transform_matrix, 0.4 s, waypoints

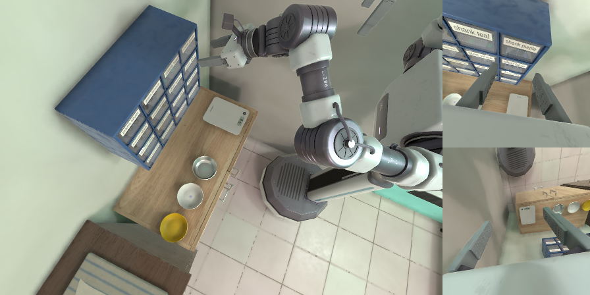R 366 -94 1454, 0 0 -100, 0 100 0, 104. L 741 86 1345, 81 -8 -58, -10 -100 0, 70. Camera 576 526 1808, 6 -35 -93, -94 -33 6
right matrix: -1.000 0.000 -0.002 0.366 0.000 1.000 -0.001 -0.094 0.002 -0.001 -1.000 1.454; gripper: 0.104
left matrix: 0.578 -0.098 0.810 0.741 -0.056 -0.995 -0.080 0.086 0.814 0.001 -0.581 1.345; gripper: 0.070

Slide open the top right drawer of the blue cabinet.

right matrix: -1.000 0.000 -0.001 0.366 0.000 1.000 -0.001 -0.093 0.001 -0.001 -1.000 1.454
left matrix: 0.569 -0.106 0.816 0.790 -0.058 -0.994 -0.089 0.083 0.820 0.003 -0.572 1.339
